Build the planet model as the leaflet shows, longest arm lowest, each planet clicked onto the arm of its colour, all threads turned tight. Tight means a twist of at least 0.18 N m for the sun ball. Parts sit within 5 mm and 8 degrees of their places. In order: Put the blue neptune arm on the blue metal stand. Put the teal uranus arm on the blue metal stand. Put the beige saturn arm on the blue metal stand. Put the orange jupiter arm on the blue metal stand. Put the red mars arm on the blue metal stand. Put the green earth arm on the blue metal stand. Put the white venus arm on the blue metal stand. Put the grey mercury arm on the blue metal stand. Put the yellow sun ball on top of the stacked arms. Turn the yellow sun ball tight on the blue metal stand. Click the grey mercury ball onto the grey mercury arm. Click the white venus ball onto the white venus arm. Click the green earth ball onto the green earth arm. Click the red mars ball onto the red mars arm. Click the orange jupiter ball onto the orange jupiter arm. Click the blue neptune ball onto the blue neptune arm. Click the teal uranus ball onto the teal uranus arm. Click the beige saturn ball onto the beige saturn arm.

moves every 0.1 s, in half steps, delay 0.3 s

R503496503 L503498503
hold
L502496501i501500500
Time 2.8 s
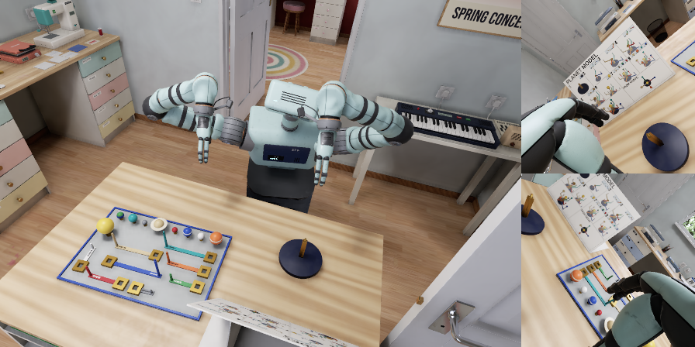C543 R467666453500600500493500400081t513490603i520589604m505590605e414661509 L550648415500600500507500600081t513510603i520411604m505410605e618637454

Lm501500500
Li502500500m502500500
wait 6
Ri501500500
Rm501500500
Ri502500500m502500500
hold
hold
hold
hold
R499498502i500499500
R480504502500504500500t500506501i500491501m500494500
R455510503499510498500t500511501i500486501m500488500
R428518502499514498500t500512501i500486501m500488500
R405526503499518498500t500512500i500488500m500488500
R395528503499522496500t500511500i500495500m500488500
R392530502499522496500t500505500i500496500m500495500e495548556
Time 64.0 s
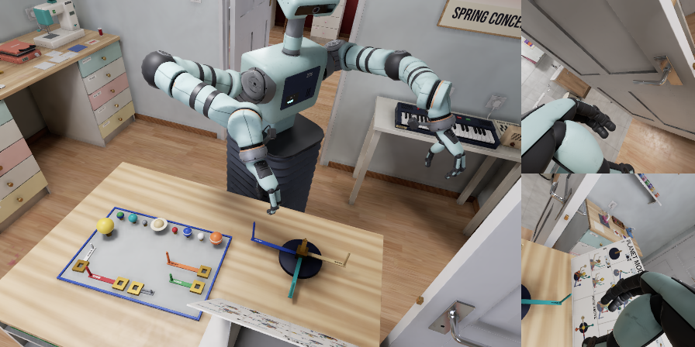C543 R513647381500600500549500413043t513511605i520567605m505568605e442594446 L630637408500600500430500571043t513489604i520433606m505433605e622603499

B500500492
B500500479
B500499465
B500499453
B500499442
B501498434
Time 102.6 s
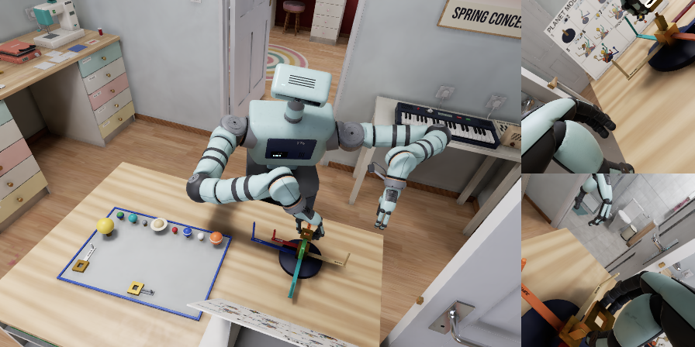C543 R547691391500600500594500466029t513518604i520560606m505560605e465679425 L610697412500600500527500596043t513489604i521433605m506433605e673661483

R498514502
R498512502
R498510502
R498508502
R498506502t501519495
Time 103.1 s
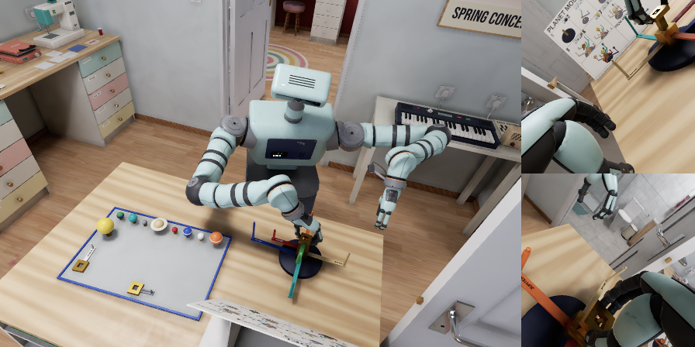C543 R547697391500600501594500466028t514519604i520560605m505560605e464683425 L610697412500600500527500596043t513489604i521433605m506433605e673661483

hold
hold
hold
hold
hold
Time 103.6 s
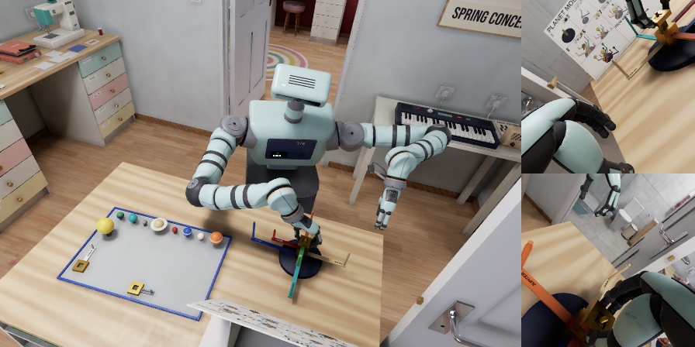C543 R547699391500600501594500466029t513519604i520560605m505560605e464685425 L609697412500600500527500596043t513489604i521433605m506433605e672661483

R497496505
hold
hold
R496506503
R496518503e503524504
R496522503
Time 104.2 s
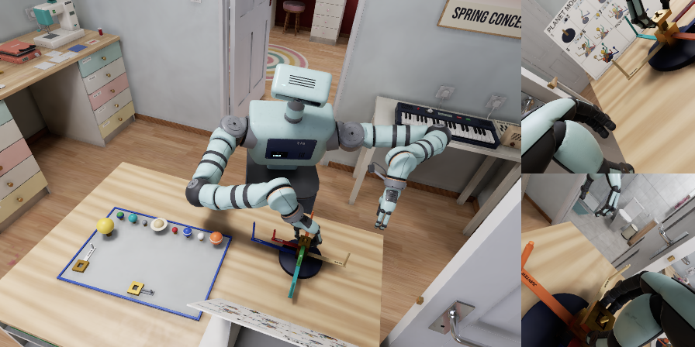C543 R547699391500600501594500466029t513519604i520560605m505560605e464685425 L610697412500600500527500596043t513489604i521433605m506433605e673661483

R496520503
R496510503
hold
hold
Rt502515497i499492499m500493498
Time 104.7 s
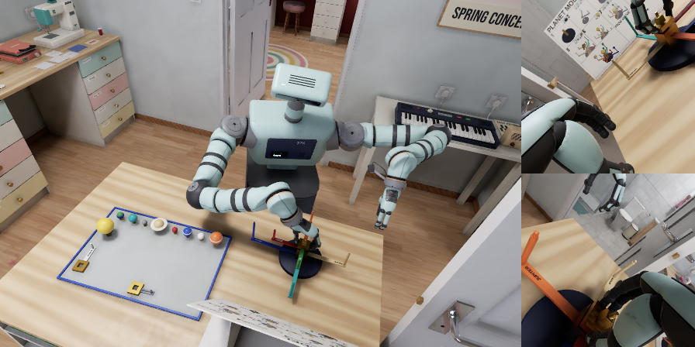C543 R547703391500600501594500466029t513519604i520560605m505560605e464689426 L610697412500600500527500596043t513489604i521433605m506433605e673661483

Rt501505499i500497499m500497499
Rt500499500i500501500m500501500
Rt500499500i500501500m500501500
Rt500498500i500502500m500501500
Rt500498500i500502500m500502500
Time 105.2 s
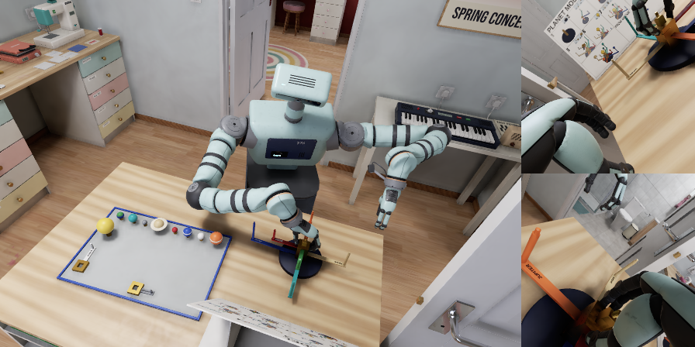C543 R547704391500600501594500466030t513518604i520561605m505561606e464689426 L610697412500600500527500596043t513489604i521433605m506433605e673661483

Rt500494500i500505500m500505500
Ri500505500m500506500
R498498502i500503500m500504500
hold
R498494502m500499499 L498494502
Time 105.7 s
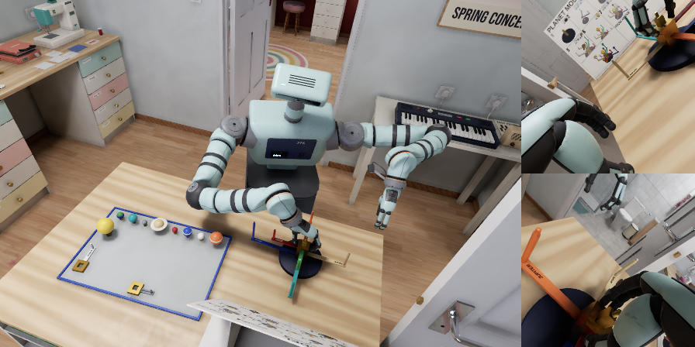C543 R546704391500600501594500466038t512514604i520565605m505565606e464689426 L609697412500600500527500596043t513489604i521433605m506433605e672661483

R498474502 L498476502
R498452502 L498456502
R496432503 L498452502
R496420503 L498456502
R498430502 L498474502
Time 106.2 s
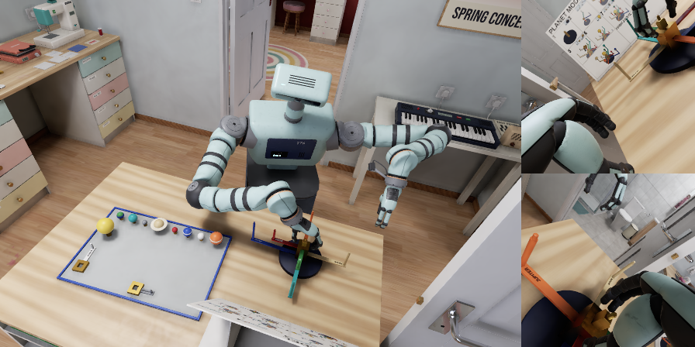C543 R546701391500600501594500466043t512511604i520567605m505567605e464688426 L610694412500600500527500596043t513489604i521433605m506433605e672660483

R498448502 L498490502
R498472502
hold
R498496502
hold
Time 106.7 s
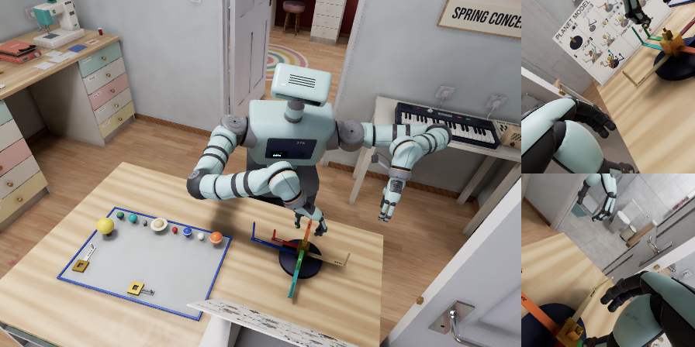C543 R546684391500600501594500466043t512511604i520567605m505567605e466676424 L610687412500600500527500596043t513489604i521433605m506433605e672659482

B500499500
B498492496
B494479488
R489496504500500498500 B489465481
B486455475
B484448472
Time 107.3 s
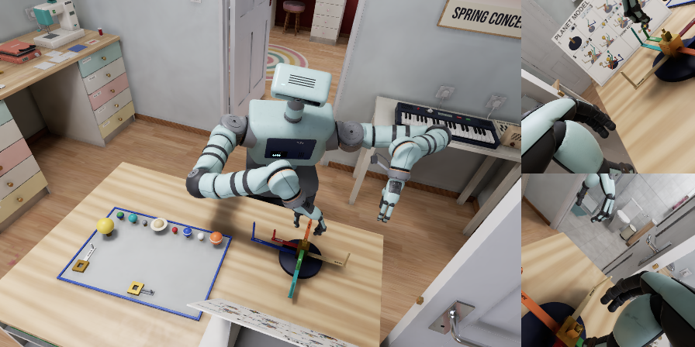C543 R544684392500600501594501465043t512511604i520567605m505567605e464675425 L607688412499600500528500596043t513489604i521433605m506433605e670659482

B483447471
B484451473
B487459477
R506498500 B492471483
B496485491
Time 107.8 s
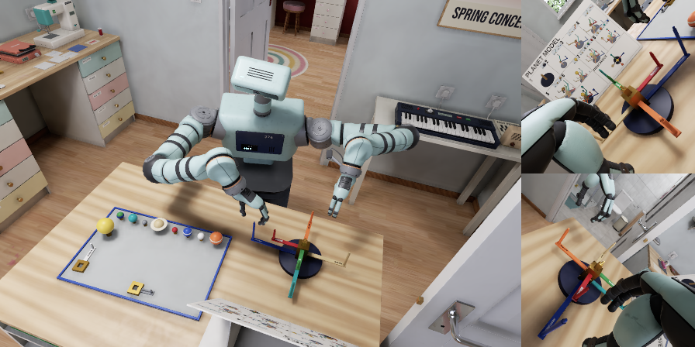C543 R502684401501600501590499456043t512511604i520567605m505567605e430675440 L567687415500600500538500593043t513489604i521433605m506433605e641659477

B498490495
B497483491
B495469484
B494456478
B492448474
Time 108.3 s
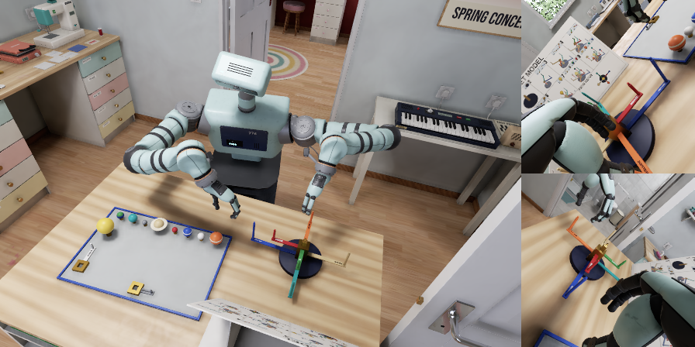C543 R485684405500600501588500452043t512511604i520567605m505567605e411675450 L551688416499600500542500591043t513489604i521433605m506433605e623659476

B491445472
B492448473
B493456477
B495468482
B497482490
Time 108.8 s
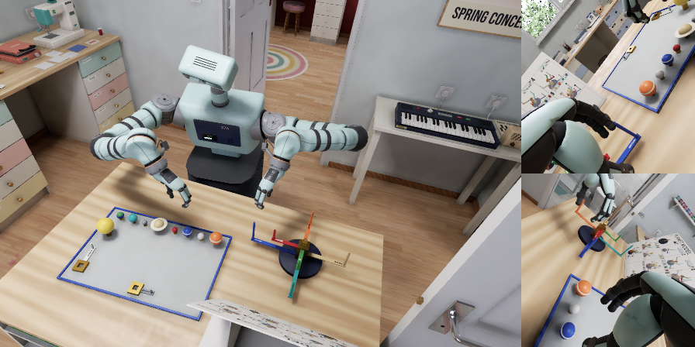C543 R445684416502600501583499444043t512511604i520567605m505567605e380675466 L512687421500600500550500586043t513489604i521433605m506433605e594659472

B499490495
B500485492
B500472485
B500458479
B500448474
